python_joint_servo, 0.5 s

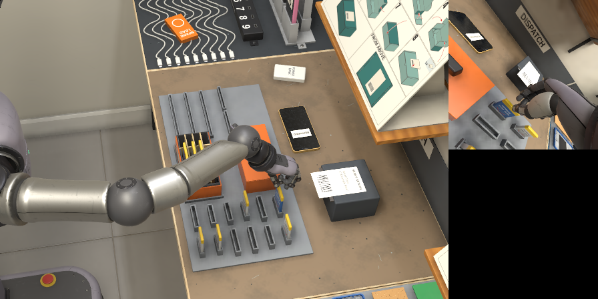R joints 104 26 67 65 82 52 -134, 677 -102 103, -1 0 -100, 100 0 -1, 8, tips 13 33 105, 18 53 105, 3 53 105, -9 32 49. Torso joints 698. Base. Camera 309 -1100 1433, 15 64 -76, 98 -20 3
arm.servo_j([1.808, 0.457, 1.170, 1.142, 1.437, 0.903, -2.338])
arm.gripper.move(0.008)
arm.move_thumb(0.013, 0.033, 0.105)
arm.move_index(0.018, 0.053, 0.105)
arm.move_middle(0.003, 0.053, 0.105)
arm.move_ring(-0.009, 0.032, 0.049)
torso.move(0.698)
base.move(0.000, 0.000, 0.000)

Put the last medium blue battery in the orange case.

arm.servo_j([1.800, 0.453, 1.169, 1.125, 1.438, 0.896, -2.348])
arm.move_ring(-0.008, 0.032, 0.049)
